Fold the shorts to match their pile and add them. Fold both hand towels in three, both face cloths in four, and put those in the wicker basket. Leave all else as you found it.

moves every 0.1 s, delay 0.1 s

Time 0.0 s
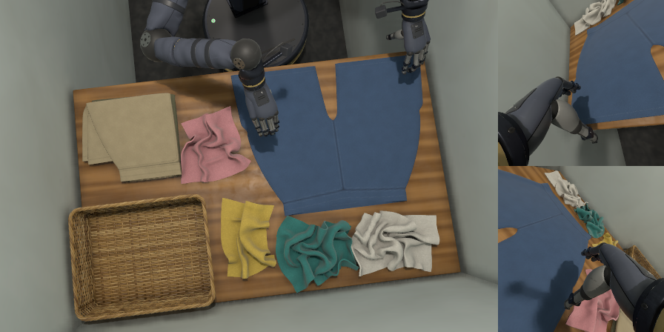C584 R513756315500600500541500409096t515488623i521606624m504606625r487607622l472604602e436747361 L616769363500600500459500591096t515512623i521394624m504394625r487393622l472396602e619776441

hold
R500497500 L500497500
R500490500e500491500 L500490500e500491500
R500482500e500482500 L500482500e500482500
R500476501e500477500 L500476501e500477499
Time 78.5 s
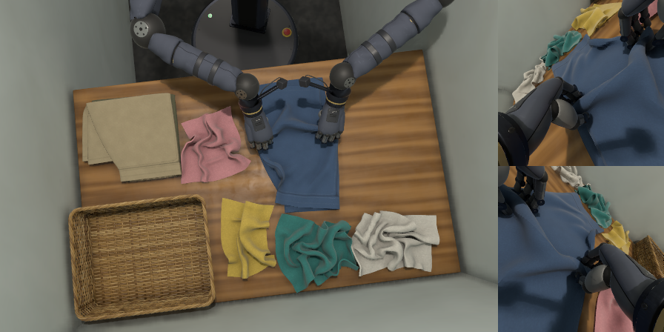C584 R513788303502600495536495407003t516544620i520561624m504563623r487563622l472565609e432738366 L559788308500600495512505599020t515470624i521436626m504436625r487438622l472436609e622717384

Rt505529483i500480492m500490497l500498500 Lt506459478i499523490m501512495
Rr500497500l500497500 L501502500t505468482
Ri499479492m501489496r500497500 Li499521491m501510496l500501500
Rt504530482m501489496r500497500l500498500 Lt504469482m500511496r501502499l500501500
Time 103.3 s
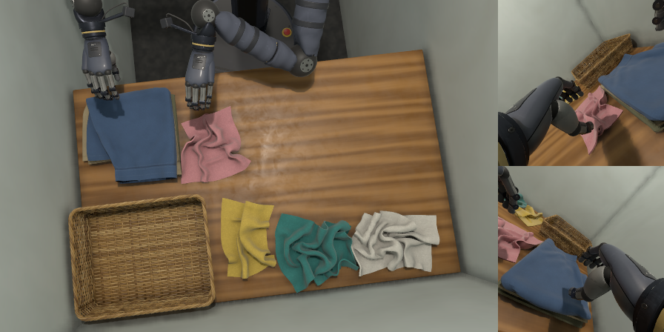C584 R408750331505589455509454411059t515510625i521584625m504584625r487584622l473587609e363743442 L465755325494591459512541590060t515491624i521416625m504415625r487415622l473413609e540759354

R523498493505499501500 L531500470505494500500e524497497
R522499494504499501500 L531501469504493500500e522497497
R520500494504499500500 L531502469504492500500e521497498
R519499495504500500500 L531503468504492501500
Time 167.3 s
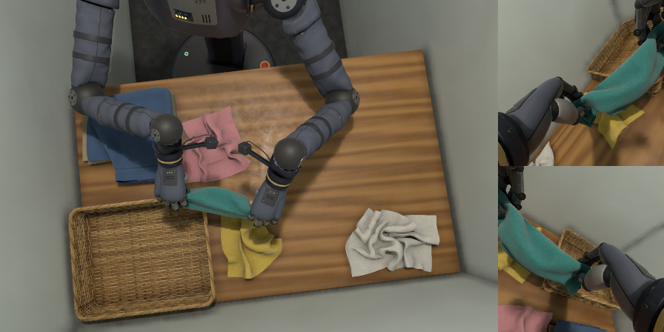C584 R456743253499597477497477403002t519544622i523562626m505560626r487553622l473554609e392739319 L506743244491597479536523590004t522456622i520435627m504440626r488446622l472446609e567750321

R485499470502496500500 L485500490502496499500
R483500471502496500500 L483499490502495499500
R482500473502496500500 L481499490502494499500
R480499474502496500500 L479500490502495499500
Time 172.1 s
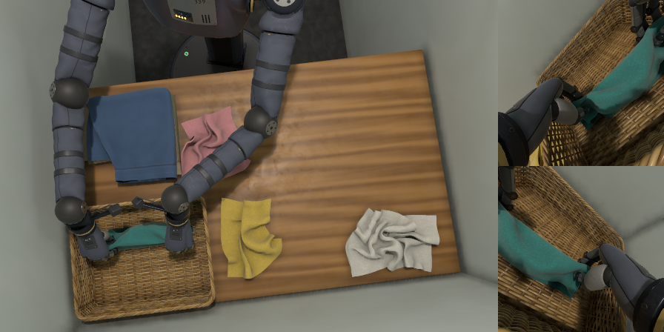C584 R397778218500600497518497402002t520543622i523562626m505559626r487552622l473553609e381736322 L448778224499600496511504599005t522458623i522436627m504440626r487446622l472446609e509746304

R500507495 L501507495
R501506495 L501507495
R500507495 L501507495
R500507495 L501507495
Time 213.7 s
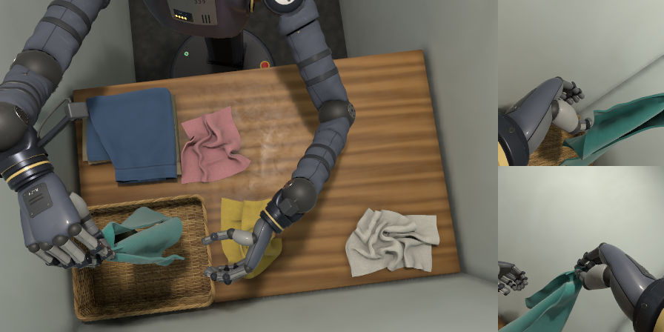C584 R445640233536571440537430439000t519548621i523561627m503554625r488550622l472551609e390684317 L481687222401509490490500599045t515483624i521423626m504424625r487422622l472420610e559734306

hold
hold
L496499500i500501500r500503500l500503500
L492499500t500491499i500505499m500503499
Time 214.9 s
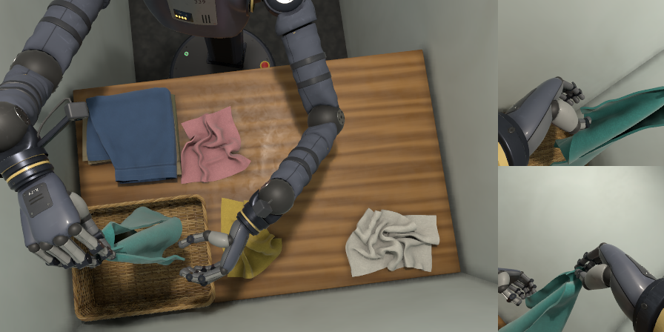C584 R445640233536571440537430439000t519548621i523561627m503554625r488550622l472551609e390684317 L468686222401509490490500600040t515481624i521426625m504425626r487425622l472423610e551732303

L486498500
L490498500
L495499500
hold
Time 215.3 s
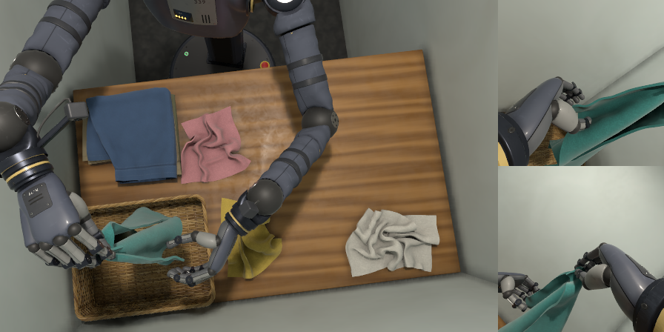C584 R445640233536571440537430439000t519549621i523561627m503554625r488550622l472551609e390684317 L463685222401509490490500600040t515481624i521426625m504425626r487425622l472423610e547732301

hold
Lt500496500i500503500m500505499r500505500l500503500
Lt500495500i500504500m500506499l500504500
Li500504500r500505500
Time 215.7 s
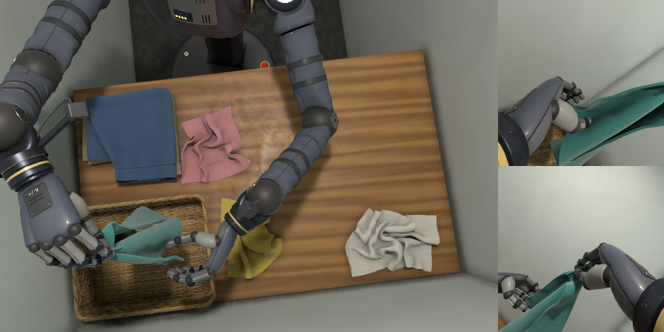C584 R445640233536571440537430439000t519549621i523561627m503554625r488550622l472551609e390684317 L463685221401509490490500599037t515479624i521427625m504428625r487427622l472425610e547732301

Lt500496500i500504500m500505500r500506500l500504500
Lt500496500i500504500m500504500r500506500l500505500
Li500504500m500504500r500506500l500505500
Lt500496500i500504500m500505500r500506500l501506500
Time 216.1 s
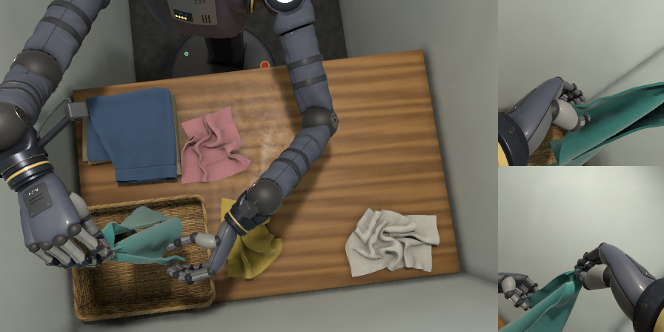C584 R445640233536571440537430439000t519549621i523561627m503554625r488550622l472551609e390684317 L463685222401509490490500599026t515474624i521432625m504434625r487434622l472430610e547732301

Lt500496500i500504500r500506500l501506500
Lt500496500i500504500m500504500r500506500l500506500
Lt500496500i500504500m500505500r500506500l500506500
Lt500496500i500504500r500506500l500506500
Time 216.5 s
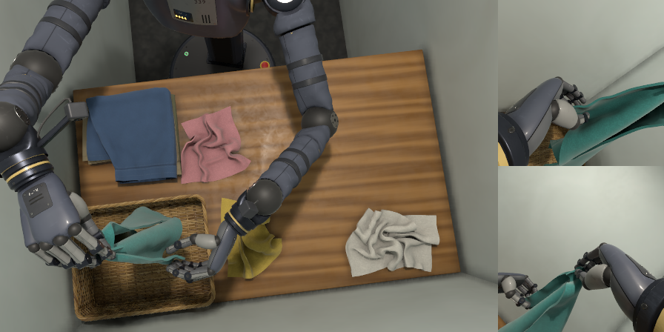C584 R445640233536571440537430439000t519549621i523561627m503554625r488550622l472551609e390684317 L463685222401509490490500599017t515470624i521437625m504439625r487441622l472437610e547732301

Lt500496500i500504500m500505500r500506500l500506500
Lt500496500i500504500m500505500r500506500l500506500
Lt500496500i500505500m500505500r500506500l500506500
Lt500496500i500505500m500505500r500505499l500506499
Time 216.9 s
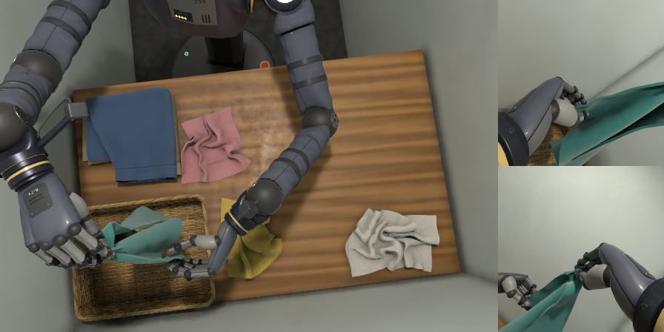C584 R445640233536571440537430439000t519549621i523561627m503554625r488550622l472551609e390684317 L463685222401509490490500599007t515465624i521442625m504445625r487449622l472445610e547732301

Lt500495500i500505500m500505500l500506499
Lt500495500i500505500m500505500
Lt500495500i500506500m500505500
Lt500493500i500507499
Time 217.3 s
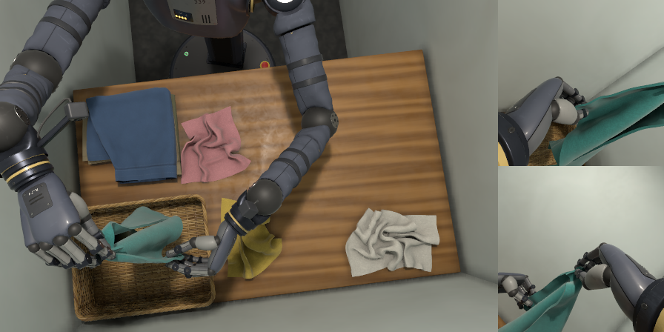C584 R445640233536571440537430439000t519549621i523561627m503554625r488550622l472551609e390684317 L463685222401509490490500599000t515463625i521446626m504449626r487453621l472451609e547732301

Lt500495499i500505499m501502499
Lt501477491i499513495m501507496
Lt504461480i497522490m502512493
Lt506451469i496528485m502516491
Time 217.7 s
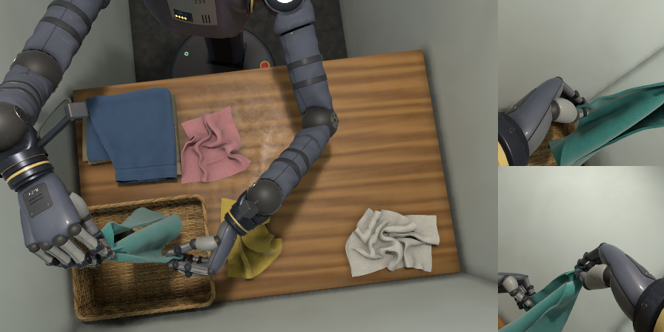C584 R445640233536571440537430439000t519549621i523561627m503554625r488550622l472551609e390684317 L463685222401509490490500599000t516462626i522447626m504451626r487453621l472451609e547732301

Lt506452470
Lm503513493
hold
hold
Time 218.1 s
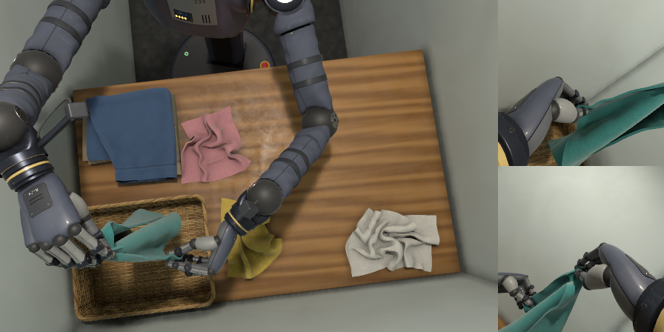C584 R445640233536571440537430439000t519548621i523561627m503554625r488550622l472551609e390684317 L463685222401509490490500599000t515460625i522447626m504453625r487453621l472451609e547732301

hold
Lm501513492
hold
hold
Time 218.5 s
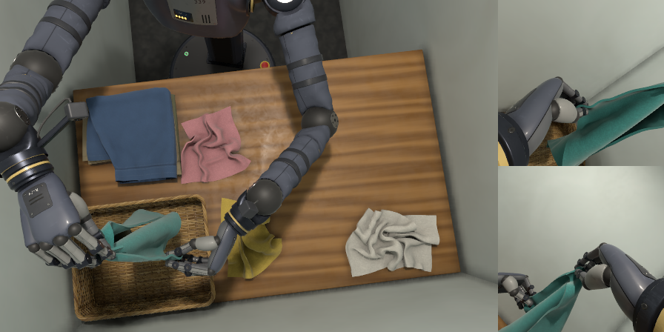C584 R445640233536571440537430439000t519548621i523561627m503554625r488550622l472551609e390684317 L463685222401509490490500599000t515460625i522447626m504453626r487453621l472451609e547732301

Lt506453471
hold
hold
hold
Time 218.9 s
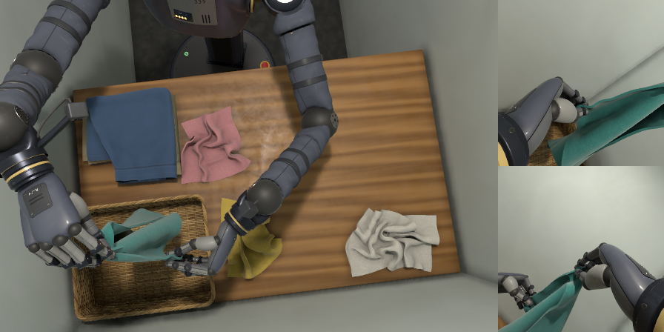C584 R445640233536571440537430439000t519548621i523561627m503554625r488550622l472551609e390684317 L463685222401509490490500599000t516460625i522447626m504452626r487453621l472451609e547732301

hold
hold
hold
hold
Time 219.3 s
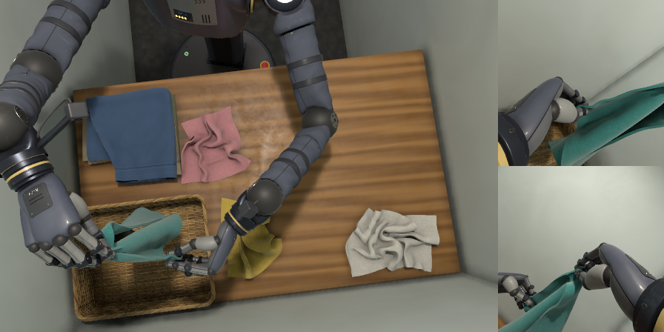C584 R445640233536571440537430439000t519548621i523561627m503554625r488550622l472551609e390684317 L463685222401509490490500599000t516460625i522447626m504452626r487453621l472451609e547732301

hold
R497500499500501500500 L501497500499499498500
R493501497 L502494500498499495500
R488503494500502500500 L502490500496499491500
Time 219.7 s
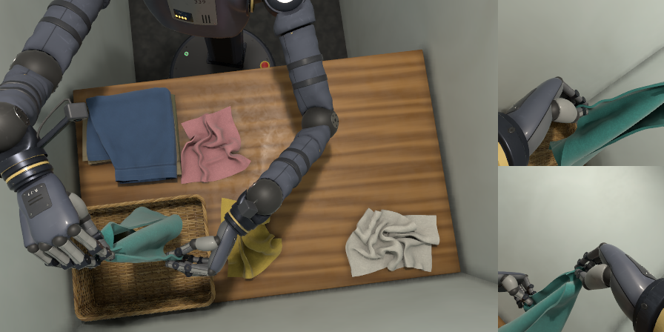C584 R444640232536571439537430439000t519548621i523561627m503554625r488550622l472551609e390684317 L463684221401511489489501599000t516460625i522447626m504452626r487453621l472451609e547731301

R484504493501502500500 L502489500494499488500
R483505492501503500500 L502488500494499486500
R483505492501503500500t503532479 L501488500494500486500
R484505492500503500500 L500488500494500487500
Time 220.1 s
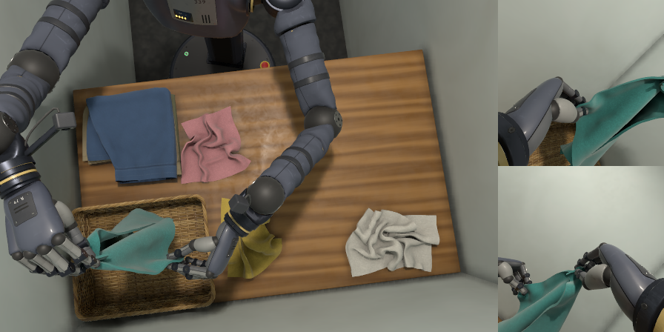C584 R438642229534572439535430437000t519548621i523561627m503554625r488550622l472551609e388685318 L464680221405527486489511599000t516460625i522447627m504453626r487453621l472451609e548724299

R484506492500503500500 L500489500494499487500
R484507492501503501500 L500489500494499487500
R484507492 L500489501494499487500
R484506493501502500500 L500490501494499487500e499480498
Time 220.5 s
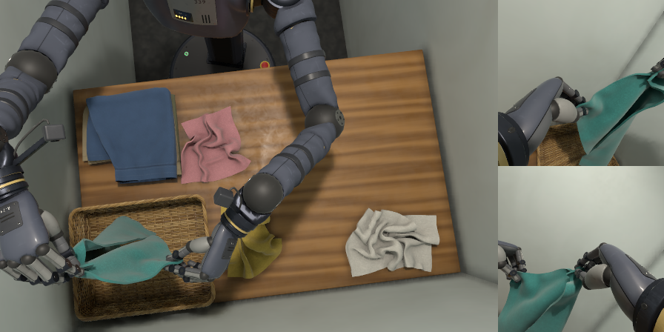C584 R431645225531573438533431435000t519549621i523561627m503554625r488550622l472551609e386686318 L465677221412544483492522597000t516460625i522447627m504453626r487453621l472451609e547716298

R484507493501503500500 L499490501494499487500e500479499
R484507493500503501500 L499490501494499487500e498482500
R485507493500503501500 L499491501493499487500
R485508493501503500500 L498492501493498488500
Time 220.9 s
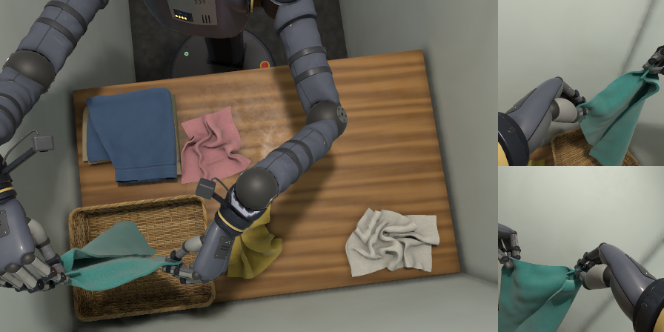C584 R424648222528573438531432434000t519549621i523561627m503554626r488550622l472551609e384687318 L465673221422558477495532595000t516460625i522447627m504453626r487453621l472451609e546708297

R485508493501504500500 L497492500493496488500
R484509493501504500500 L494492500493495488500
R484509494501504500500 L492493500493495488500
R484510494501504500500 L491493500493495488500
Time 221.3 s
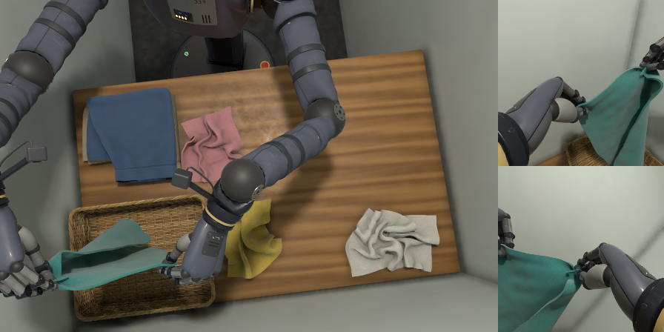C584 R417652219525574438527433431000t519549621i523561627m503554626r488550622l472551609e382689318 L463670220435568466497543590000t516460625i522447627m504453626r487453621l472451609e544702296

R485510493501504501500 L490493499493495489500
R485510493501504501500 L489494499493495489500i496529485
R485511494501503501500 L489494498493495488500
R484512494501504500500 L487495498493495488500
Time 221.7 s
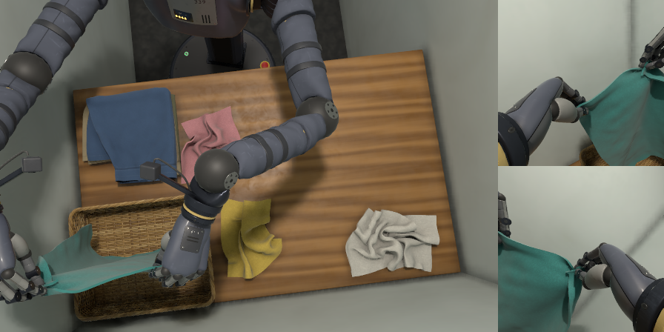C584 R411656216521575438524434429000t519549621i523561627m503554626r488550622l472551609e381691319 L459668219450574454499552585000t516460625i522446627m504453626r487453621l472451609e539696296

R483512493501504500500 L485495498493496488500
R484512493501504501500 L485495497493495488500
R485512493501504501500 L486495497493495489500
R488511495m502487493 L489496498494496491500
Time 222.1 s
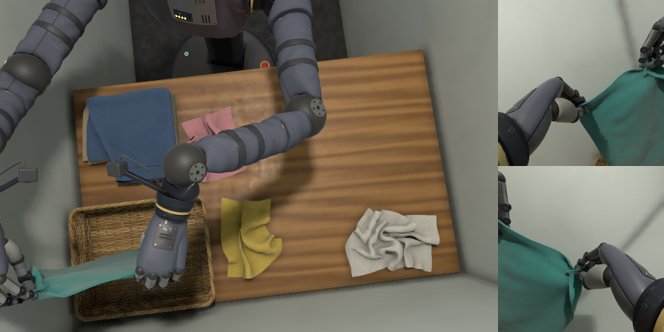C584 R404662213517576438521436426000t519549621i523561627m503554626r488550622l472551609e379693319 L453666218467576444503561580000t516460625i522446627m504453626r487453621l472451609e531691296

R491508497500502500500 L492498499496497493500
R495504498 L497498500
L500499500499500499500
L502499500
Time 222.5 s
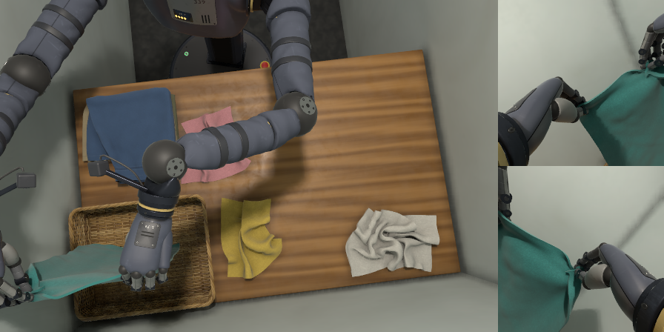C584 R401665212516577438519436426000t520549621i524561627m506555626r488550622l472551609e378695319 L450665217475575439505564577000t516460625i522446627m504453626r487453621l472451609e526688296

hold
hold
hold
hold
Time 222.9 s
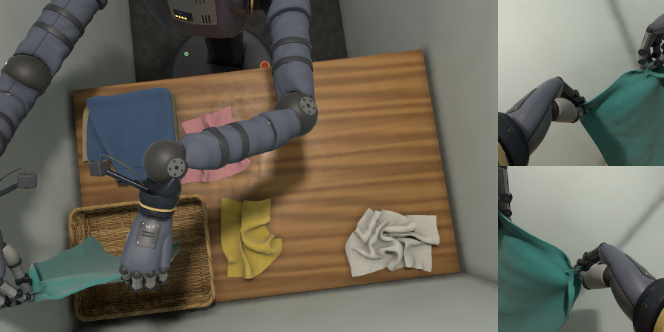C584 R401665212516577438519436426000t520549621i524561627m506555626r488550622l472551609e378695319 L450665217475575439506564576000t516460625i522446627m504453626r487453621l472451609e526688296

hold
hold
hold
hold
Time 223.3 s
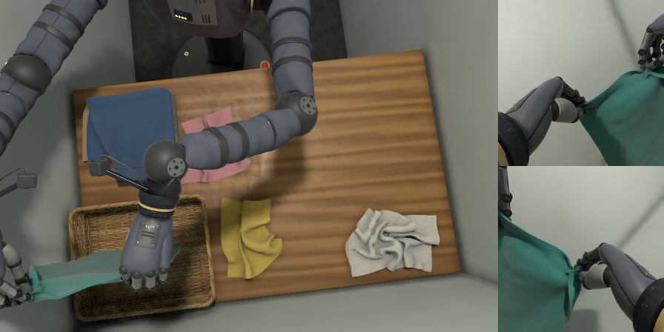C584 R401665212516577438519436426000t520549621i524561627m506555626r488550622l472551609e378695319 L450665217475575439506564576000t516460625i522446627m504453626r487453621l472451609e526688296

hold
hold
hold
hold
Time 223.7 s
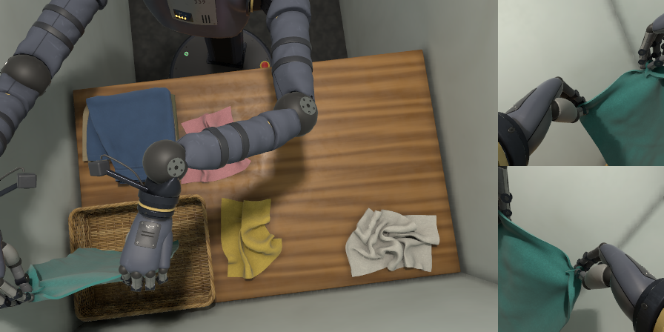C584 R401665212516577438519436426000t520549621i524561627m506555626r488550622l472551609e378695319 L450665217475575439506564576000t516460625i522446627m504453626r487453621l472451609e526688296

hold
hold
hold
hold
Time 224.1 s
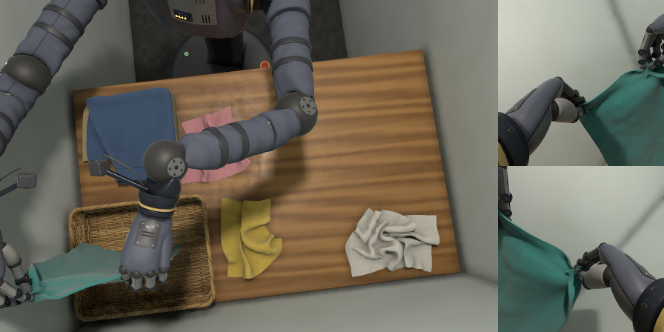C584 R401665212516577438519436426000t520549621i524561627m506555626r488550622l472551609e378695319 L450665217475575439506564576000t516460625i522446627m504453626r487453621l472451609e526688296

hold
hold
hold
hold
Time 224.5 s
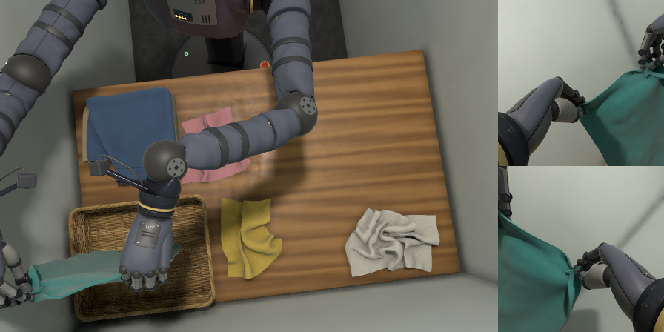C584 R401665212516577438519436426000t520549621i524561627m506555626r488550622l472551609e378695319 L450665217475575439506564576000t516460625i522446627m504453626r487453621l472451609e526688296

hold
hold
hold
hold
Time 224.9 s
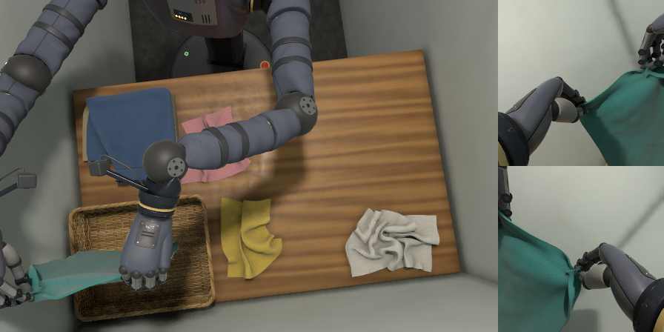C584 R401665212516577438519436426000t520549621i524561627m506555626r488550622l472551609e378695319 L450665217475575439506564576000t516460625i522446627m504453626r487453621l472451609e526688296

hold
hold
hold
hold
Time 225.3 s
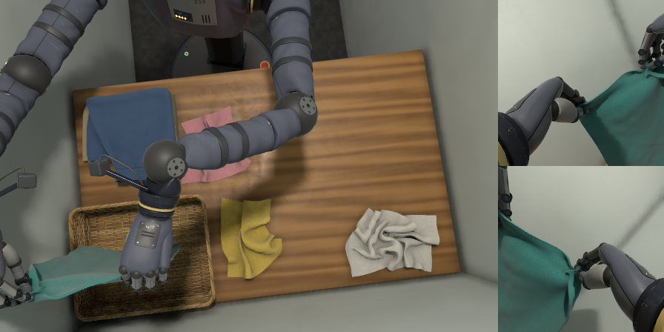C584 R401665212516577438519436426000t520549621i524561627m506555626r488550622l472551609e378695319 L450665217475575439506564576000t516460625i522446627m504453626r487453621l472451609e526688296

hold
hold
hold
hold
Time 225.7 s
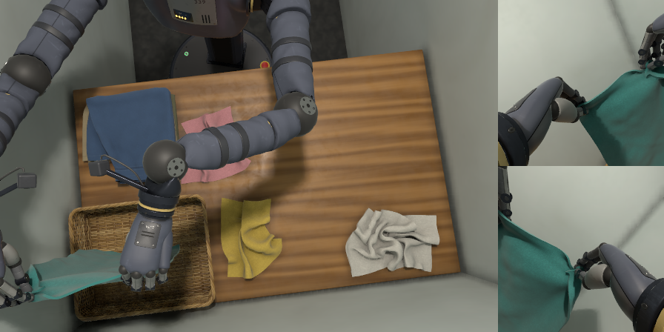C584 R401665212516577438519436426000t520549621i524561627m506555626r488550622l472551609e378695319 L450665217475575439506564576000t516460625i522446627m504453626r487453621l472451609e526688296

hold
hold
hold
hold
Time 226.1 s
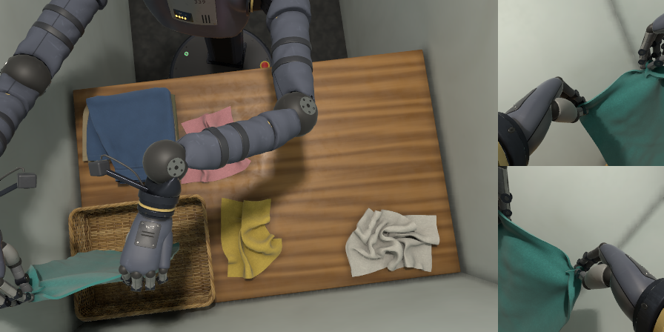C584 R401665212516577438519436426000t520549621i524561627m506555626r488550622l472551609e378695319 L450665217475575439506564576000t516460625i522446627m504453626r487453621l472451609e526688296

hold
hold
hold
hold
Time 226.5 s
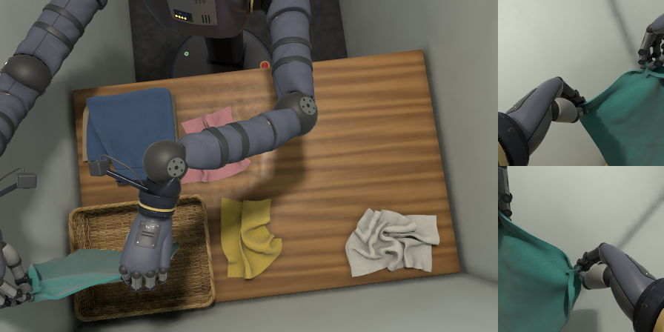C584 R401665212516577438519436426000t520549621i524561627m506555626r488550622l472551609e378695319 L450665217475575439506564576000t516460625i522446627m504453626r487453621l472451609e526688296

hold
hold
hold
hold
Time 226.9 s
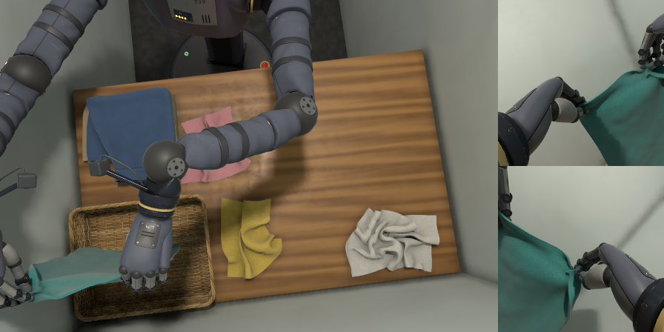C584 R401665212516577438519436426000t520549621i524561627m506555626r488550622l472551609e378695319 L450665217475575439506564576000t516460625i522446627m504453626r487453621l472451609e526688296

hold
hold
hold
hold
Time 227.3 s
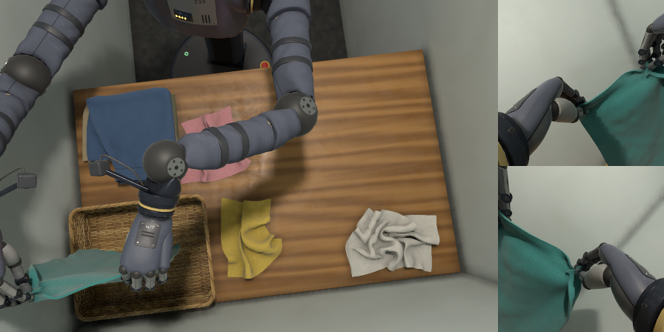C584 R401665212516577438519436426000t520549621i524561627m506555626r488550622l472551609e378695319 L450665217475575439506564576000t516460625i522446627m504453626r487453621l472451609e526688296

hold
hold
hold
hold
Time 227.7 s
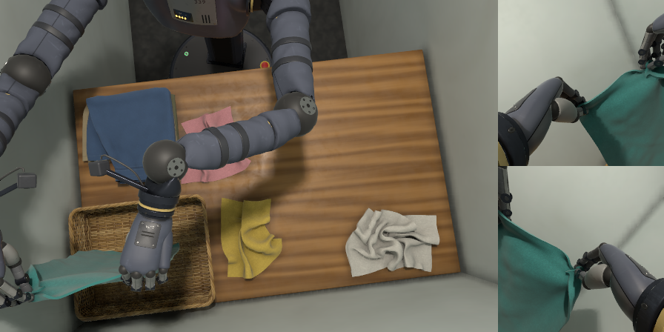C584 R401665212516577438519436426000t520549621i524561627m506555626r488550622l472551609e378695319 L450665217475575439506564576000t516460625i522446627m504453626r487453621l472451609e526688296

hold
hold
hold
hold
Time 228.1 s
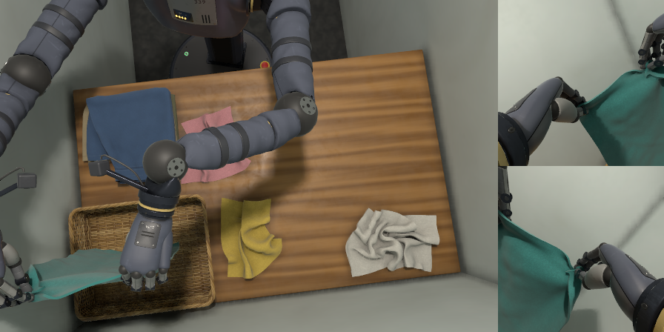C584 R401665212516577438519436426000t520549621i524561627m506555626r488550622l472551609e378695319 L450665217475575439506564576000t516460625i522446627m504453626r487453621l472451609e526688296

hold
hold
hold
Re504503498
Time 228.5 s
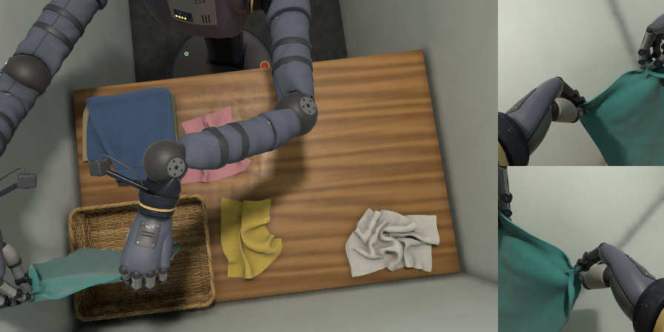C584 R401665212516577438519436426000t520549621i524561627m506555626r488550622l472551609e378695319 L450665217475575439506564576000t516460625i522446627m504453626r487453621l472451609e526688296

Re509506495
Re511507494
Ri495469486e511506494
hold
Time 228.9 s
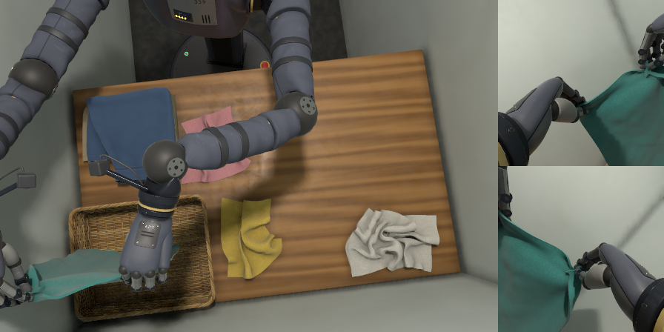C584 R401665212516577438519436426000t520549621i524561627m506555626r488550622l472551609e381697317 L450665217475575439506564576000t516460625i522446627m504453626r487453621l472451609e526688296

hold
hold
Rr500499499
hold
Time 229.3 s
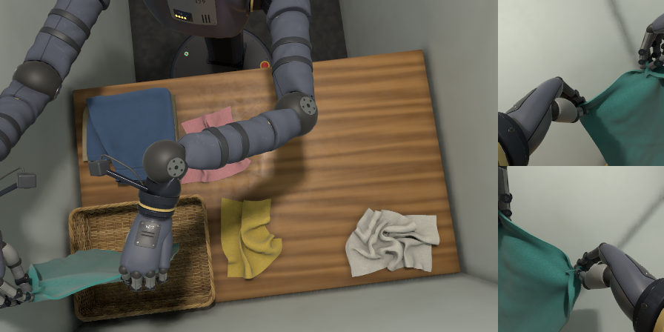C584 R401665212516577438519436426000t520549621i524561627m506555626r488550622l472551609e383698317 L450665217475575439506564576000t516460625i522446627m504453626r487453621l472451609e526688296

hold
hold
hold
R500502498500501500500 L502502497500499500500
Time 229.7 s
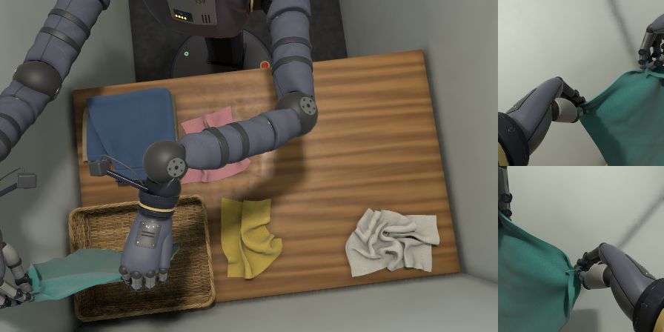C584 R401665212516577438519436426000t520549621i524561627m506555626r488548621l472551609e383698317 L450665217475575439506564576000t516460625i522446627m504453626r487453621l472451609e526688296

R501504494499502500500 L504505493499499499500
R503507489498502500500 L505508489499499499500
R504510486498502500500 L507510486498499499500
R505511484498502500500 L507510484498498499500e503504500
